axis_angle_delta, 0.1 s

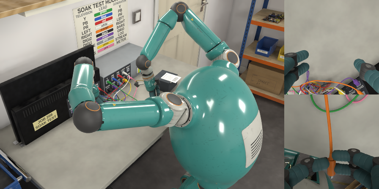R 294 -16 949, -22 -20 -96, 50 -86 7, 4, tips 0 -12 129, 12 9 130, -12 11 131. L 394 330 1038, 5 -5 -100, 74 67 0, 75, tips 0 46 146, 12 -46 147, -12 -46 147. Base. Camera -369 912 1785, 52 -63 -57, -77 -64 1

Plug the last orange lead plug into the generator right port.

right position: 0.9 -4.0 1.1; rotation: 0.00 0.00 1.00 9.0; gripper: 0.0; thumb: 0.0 1.3 -0.8; index: 0.0 -0.9 -0.5; middle: 0.0 -1.2 -0.6
left position: 0.0 0.0 0.0; gripper: 7.5; thumb: 0.0 0.1 -0.1; index: 0.0 0.0 0.0; middle: 0.0 0.0 0.0
base: 0.0 0.0 0.0
